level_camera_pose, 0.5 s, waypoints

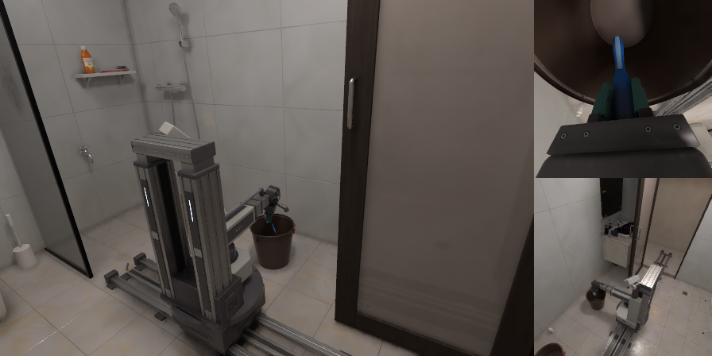R -34 927 1648, -17 98 5, -23 1 -97, 27. Base. Camera 1228, -2 37 93, 100 5 0
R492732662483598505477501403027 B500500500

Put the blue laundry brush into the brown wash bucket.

R492732662483598505477501403067
